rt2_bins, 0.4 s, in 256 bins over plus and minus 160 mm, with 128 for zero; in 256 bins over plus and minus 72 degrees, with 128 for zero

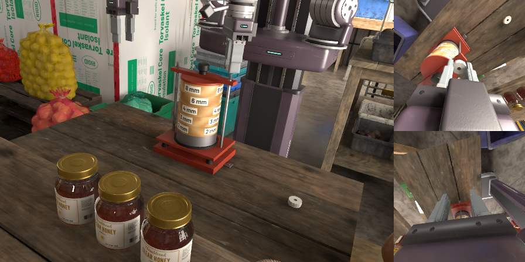R 304 -388 1057, 0 0 -100, -100 0 0, 50. L 337 19 1052, -1 0 -100, 75 66 -1, 31. Base. Camera 1095 343 1241, -80 -43 -42, -51 86 9

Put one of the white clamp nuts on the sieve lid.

0 128 128 128 128 128 128 119 128 128 121 128 128 128 255 128 128 128
